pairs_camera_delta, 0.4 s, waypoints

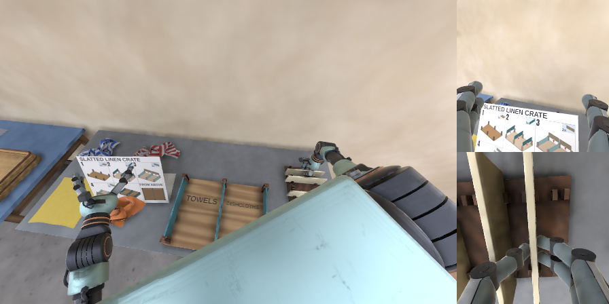R 472 120 932, 0 58 82, 10 -81 57, 5, tips 0 -10 147, 12 12 147, -12 12 147. L -420 75 520, -32 -75 58, 94 -16 32, 126, tips 0 75 145, 12 -74 147, -12 -74 147. Base. Head -25 55. Camera 903, 0 -57 -82

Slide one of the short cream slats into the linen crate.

R: position x=+0 y=+0 z=+0 grip=-5 thumb thumb_x=+0 thumb_y=+18 thumb_z=-9 index index_x=+0 index_y=-13 index_z=-6 middle middle_x=+0 middle_y=-12 middle_z=-5 | L: position x=+0 y=+0 z=+0 rotation rx=-0.1 ry=+0.0 rz=+0.0 | base forward=+0 left=+0 turn_left=+0.0 | head pan=+0.2 tilt=+0.0
